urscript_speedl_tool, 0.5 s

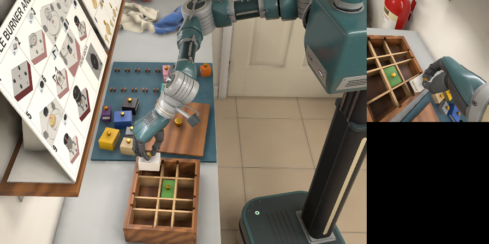R -99 917 813, -5 100 0, -87 -4 -49, 5, tips 15 35 124, 24 55 125, 6 56 126, -9 40 60, -20 37 56. Base. Camera 1043, 0 70 72, 100 0 0

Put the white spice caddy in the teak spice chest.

speedl(in_tool([0.000, 0.000, 0.021, 0.00, 0.00, 0.00]), a=5)
rq_move(255)
set_thumb([0.000, 0.000, 0.000])
set_index([0.000, 0.000, 0.000])
set_middle([0.000, 0.000, 0.000])
set_ring([0.000, 0.000, 0.000])
set_little([0.000, 0.000, 0.000])
set_base([0.000, 0.000, 0.000])
